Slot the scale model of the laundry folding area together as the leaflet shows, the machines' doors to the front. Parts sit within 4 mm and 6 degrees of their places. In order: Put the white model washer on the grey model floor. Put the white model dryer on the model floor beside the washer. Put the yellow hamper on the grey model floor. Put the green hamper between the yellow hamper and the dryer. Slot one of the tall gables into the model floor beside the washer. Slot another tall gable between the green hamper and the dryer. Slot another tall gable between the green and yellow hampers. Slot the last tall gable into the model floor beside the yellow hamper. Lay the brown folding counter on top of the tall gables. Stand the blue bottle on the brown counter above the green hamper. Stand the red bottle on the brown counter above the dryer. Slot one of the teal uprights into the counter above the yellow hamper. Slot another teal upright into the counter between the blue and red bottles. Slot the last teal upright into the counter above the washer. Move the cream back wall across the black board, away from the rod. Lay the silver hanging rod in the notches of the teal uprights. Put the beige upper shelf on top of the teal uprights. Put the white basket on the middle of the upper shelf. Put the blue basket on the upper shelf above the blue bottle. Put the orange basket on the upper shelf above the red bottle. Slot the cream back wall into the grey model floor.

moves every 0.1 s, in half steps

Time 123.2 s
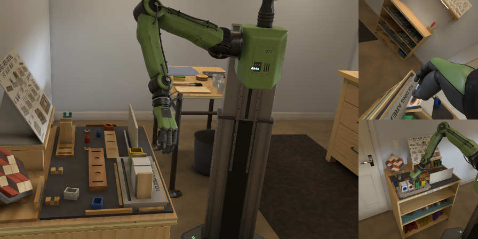C520 R501634555489599492541497409022t515528625i524565625m507565625r490540566e474530621

B462498555
B471499543
B483500524
B495500504
R497502497 B500500484
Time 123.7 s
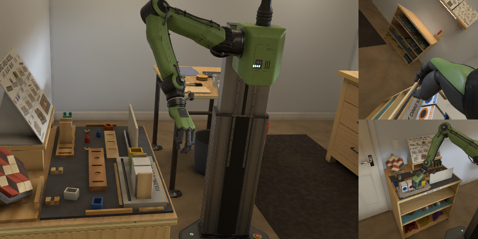C520 R512634558490599490549497413022t515528625i524565625m507565625r490540566e480530620

B501500465
R497502500 B501500450
R498498506 B501500440
B500500437
R500500500 B499500442
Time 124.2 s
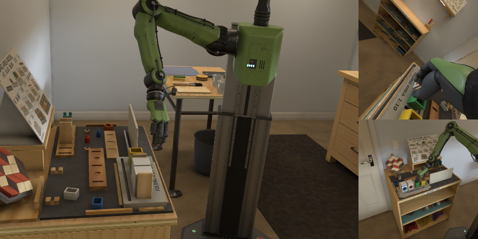C520 R489634574488599493531497405022t515528625i524565625m507565625r490540566e471530640

B500500455
B500500473
hold
R504498495
hold
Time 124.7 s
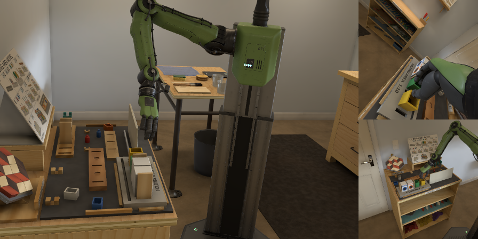C520 R482634581488599494525497403022t515528625i524565625m507565625r490540566e467530651

hold
hold
hold
R471502497498500499500t500503499m500499499
R441502494497498500500t500508498i500497500m500496499r500500498
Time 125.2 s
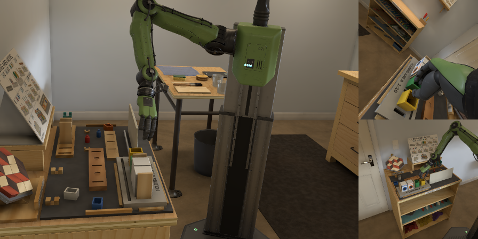C520 R479634580488599493525496403019t515530624i524565625m507565625r490540566e467530651

R411504495496498499500t500503499i500499500m500499500r500500499
R396504501t501506498i499497499m499497499r500500498
R391502508496500502500t500496501i500501500m500501500r500500501
R393500514
R397500523496498505500i500501501m500501501
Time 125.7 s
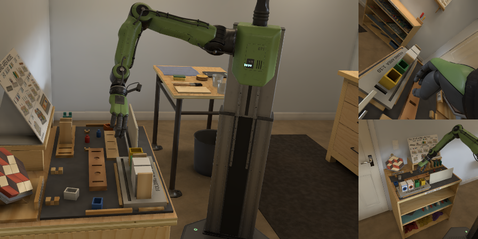C520 R452635582488599490526493404018t515531624i524564625m506563625r490540566e462538660

R398500531
R397500538499500504500
R401500544499500507500
R406500550499500507500
R409498555499502507500
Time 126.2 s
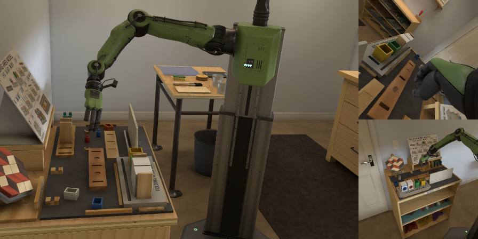C520 R427635593483598488528493404018t515530624i523563626m506563625r490540566e460546668

R413498561501502508500
R415500565502502510500
R419500569502502510500
R423498574502502510500
R427502578503504512500
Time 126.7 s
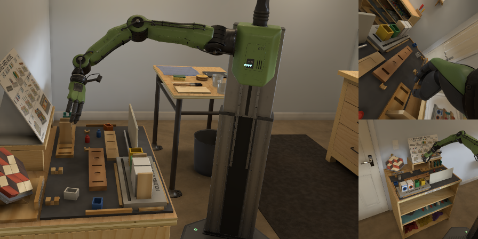C520 R405634611475596489527496404018t515530624i523563626m506563625r490540566e459552674

R434506575503506512500
R456514555503506512500
R476518530504506511500
R491514508
R499506502
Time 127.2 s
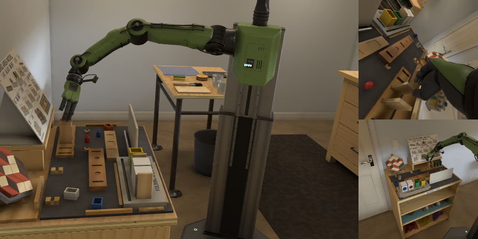C520 R397637621467594492522500403018t515530624i523563626m506563625r490540566e459556678

R501500498499500502500
R500500500
hold
hold
R501510498e501510498
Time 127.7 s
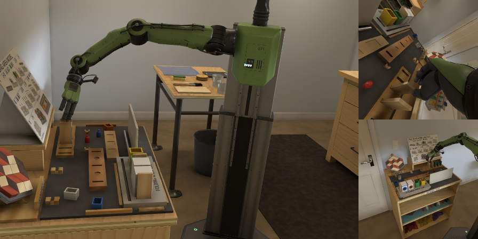C520 R397637621467594492523499403018t515530624i523563626m506563625r490540566e459556678

R501524498e501524498
R500536500e501536498
R500536500e500536497
R500524500e501524498
hold
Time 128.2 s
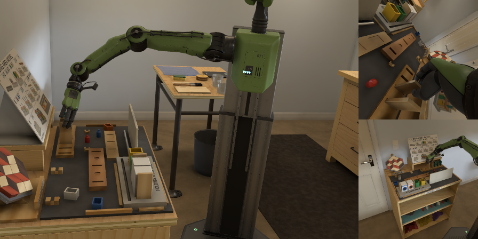C520 R397645621467594492523500403018t515530624i523563626m506563625r490540566e459563678

hold
hold
hold
hold
Rt501508500i498492500m498492500
hold
